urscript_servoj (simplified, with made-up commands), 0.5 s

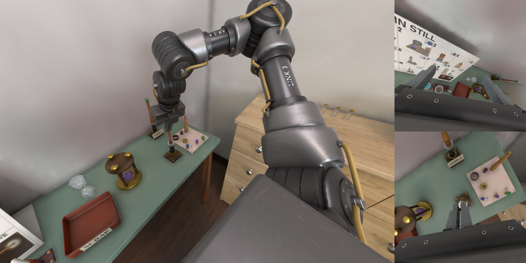R joints 133 35 -117 122 -69 11 -1, 505 -250 167, 31 -1 -95, -9 -100 -2, 5. L joints 155 -14 113 120 77 18 -164, 484 349 330, 59 -23 -77, 21 -88 43, 110. Torso joints 534. Base. Head -42 39. Camera 109 -55 493, 58 -52 -63, -67 -74 0
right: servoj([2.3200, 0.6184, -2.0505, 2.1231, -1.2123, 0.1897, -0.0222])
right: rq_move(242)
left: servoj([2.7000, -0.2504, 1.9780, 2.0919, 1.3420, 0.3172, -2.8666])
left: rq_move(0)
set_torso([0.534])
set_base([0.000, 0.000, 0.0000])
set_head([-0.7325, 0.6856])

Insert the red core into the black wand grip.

right: servoj([2.3112, 0.6154, -2.0362, 2.1365, -1.2222, 0.1613, -0.0041])
right: rq_move(255)
left: servoj([2.7051, -0.2466, 1.9749, 2.0897, 1.3439, 0.3236, -2.8663])
set_torso([0.532])
set_base([0.000, 0.000, 0.0007])
set_head([-0.7306, 0.6854])
